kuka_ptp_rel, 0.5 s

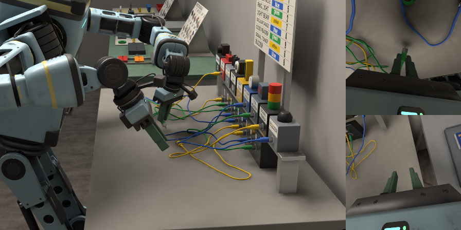R joints 125 115 -106 129 -104 64 15, 344 -519 192, 56 0 -83, 1 -100 1, 33. L joints 95 13 -101 92 -89 92 37, 381 50 48, -23 21 -95, -69 -72 1, 13. Torso joints 487. Base. Camera 276 -1615 649, 8 94 -33, 100 -8 0

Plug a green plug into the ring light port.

R: PTP_REL {A1 0.00, A2 -0.02, A3 -0.03, A4 -0.07, A5 0.02, A6 -0.03, A7 -0.04}
L: PTP_REL {A1 -1.63, A2 15.70, A3 0.04, A4 24.05, A5 -25.89, A6 -18.85, A7 11.89}
L: GRIP(0.0)
